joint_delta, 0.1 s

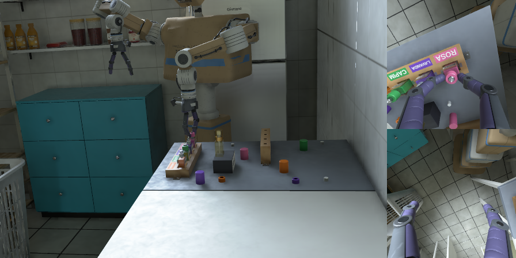R joints 132 42 -106 126 -82 32 82, 308 -269 307, 0 0 -100, 0 100 0, 126, tips 0 -74 146, 0 74 147. L joints 91 26 -107 93 -73 -1 166, 400 222 87, 0 0 -100, -99 -17 0, 23, tips 0 20 146, 0 -20 146. Torso joints 565. Base. Camera 1704 1317 581, -74 -61 -27, -62 78 -7

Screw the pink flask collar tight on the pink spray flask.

Rt500500500i500500500 L500499499499500501495483t500498500i500504500 B500500500
